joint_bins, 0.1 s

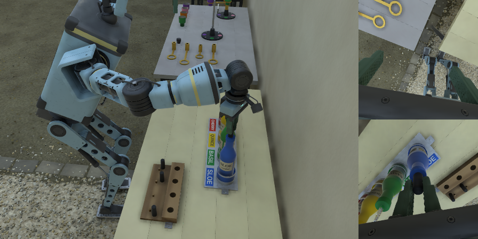R joints 135 55 -91 58 -89 105 -137, 573 -523 257, 0 -1 -100, -64 -77 1, 16. L joints 15 134 35 103 135 -92 34, 421 328 379, 0 0 -100, 0 -100 0, 110. Torso joints 375. Base. Camera 347 -1322 945, 5 78 -63, 100 -6 1

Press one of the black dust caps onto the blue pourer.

128 128 128 128 128 128 128 78 128 128 128 128 128 128 128 255 128 128 128 128
